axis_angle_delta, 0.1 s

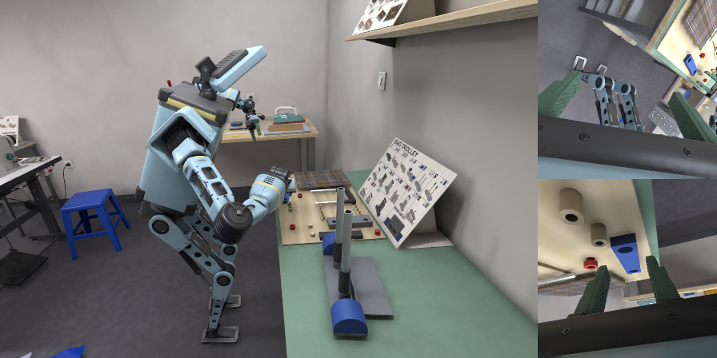R 393 -73 842, 10 69 -72, -99 12 -3, 46. L 276 481 958, 20 -55 -81, 29 -76 58, 110. Base. Camera 333 -1171 1403, 0 91 -40, 100 -3 -7

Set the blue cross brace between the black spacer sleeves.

right position: -0.1 0.9 0.0; rotation: 0.81 0.48 -0.34 2.8
left position: 0.0 0.0 0.0
base: 0.0 0.0 0.0
